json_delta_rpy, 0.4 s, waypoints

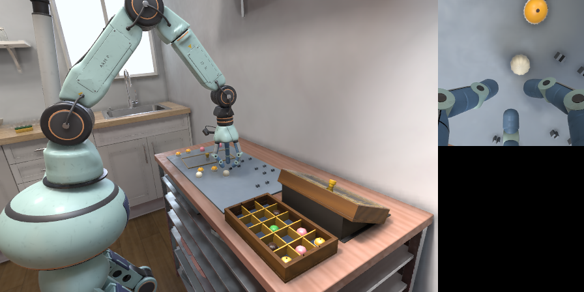R 445 -53 69, -1 -1 -100, 100 -1 -1, 31, tips 0 -24 147, 20 12 147, -21 12 147. Base. Camera 28 -789 425, 44 84 -32, 87 -48 -8

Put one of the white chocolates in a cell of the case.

{"arm": {"position": {"x": 1.7, "y": 21.8, "z": -15.1}, "rotation": {"roll": 0.4, "pitch": -0.1, "yaw": 0.1}, "thumb": {"thumb_x": 0.0, "thumb_y": -0.2, "thumb_z": 0.7}, "index": {"index_x": -0.3, "index_y": -0.1, "index_z": -0.1}, "middle": {"middle_x": 0.2, "middle_y": -0.3, "middle_z": -0.1}}}
